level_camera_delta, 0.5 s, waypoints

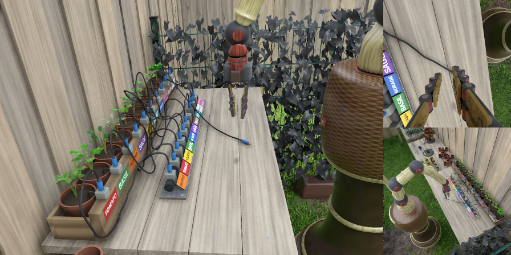R 135 463 1019, 1 100 1, 95 0 -30, 22. Base. Camera 579, -3 45 89, 100 7 0

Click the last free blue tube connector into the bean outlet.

R521542458491409499500 B500500500
